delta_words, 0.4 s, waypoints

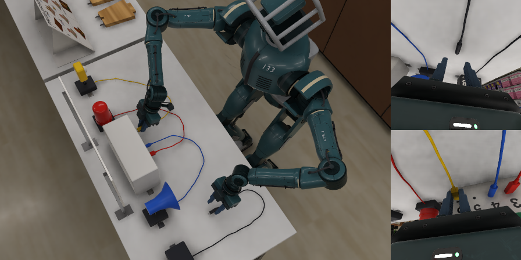R -212 1498 816, -37 91 -20, 50 1 -87, 15. L 84 1495 474, -40 88 -24, 52 0 -86, 40. Base. Camera 1557, 1 88 47, 100 -1 0

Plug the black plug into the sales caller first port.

R left 12 near 7 tipaway 0 close 15 L right 1 down 44 tipaway 1 ccw 1 tipright 3 B500500500
